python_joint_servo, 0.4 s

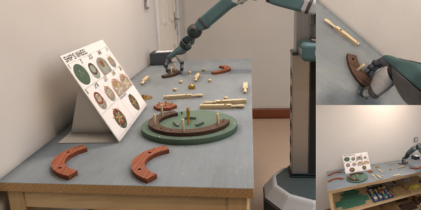R joints 100 59 68 17 0, -52 -721 15, 0 0 -100, -17 -99 0, 47, tips 15 16 124, 24 78 126, 7 78 125. Torso joints 597. Base. Camera 2120 -340 417, -94 -21 -25, -20 98 -7
arm.servo_j([1.745, 1.025, 1.185, 0.288, -0.002])
arm.gripper.move(0.047)
arm.move_thumb(0.015, 0.016, 0.124)
arm.move_index(0.024, 0.078, 0.126)
arm.move_middle(0.007, 0.078, 0.125)
torso.move(0.597)
base.move(0.000, 0.000, 0.000)

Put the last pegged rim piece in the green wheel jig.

arm.servo_j([1.745, 1.032, 1.180, 0.287, -0.001])
arm.gripper.move(0.041)
arm.move_thumb(0.015, 0.021, 0.124)
arm.move_index(0.024, 0.073, 0.126)
arm.move_middle(0.007, 0.073, 0.125)
